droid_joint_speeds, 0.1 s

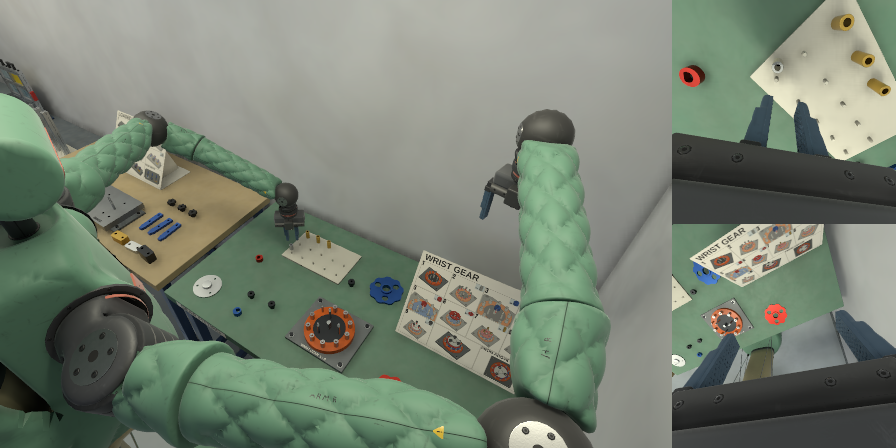R joints 112 63 -97 94 -80 101 -149, 781 -485 609, 0 0 -100, 0 -100 0, 110. L joints 81 47 -112 101 -103 63 -75, 735 261 103, 0 0 -100, 73 -68 0, 26. Torso joints 923. Base. Camera 122 -678 1159, 50 55 -67, 73 -69 -3

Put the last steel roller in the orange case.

[0.00, 0.00, 0.00, -0.01, 0.00, 0.00, -0.01, 0.00, -0.09, 0.00, -0.01, -0.11, -0.03, -0.08, -0.08, 0.77, 0.001, 0.000, 0.000, 0.00]
